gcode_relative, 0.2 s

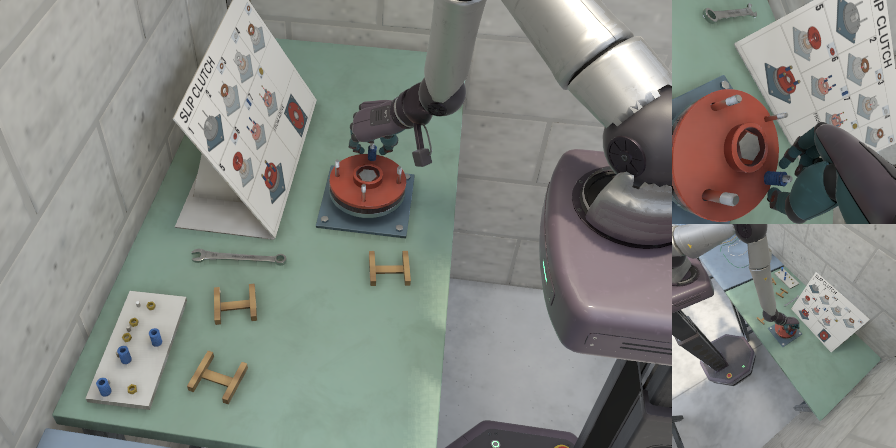R 419 -386 946, 3 -43 -90, 100 9 -1, 15, tips 15 26 124, 15 68 126, 6 44 73, -10 41 65, -21 39 59. Base. Camera 308 679 1875, 11 -68 -73, -99 -16 0

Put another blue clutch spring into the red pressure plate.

G91 G1 X2.2 Y3.1 Z12.1 A0.0 B0.0 C0.0 S15.6
M100 (thumb) -0.1 -1.0 0.0
M100 (index) 0.3 1.2 0.1
M100 (middle) 0.3 -1.4 1.4
M100 (ring) 0.0 -1.1 1.1
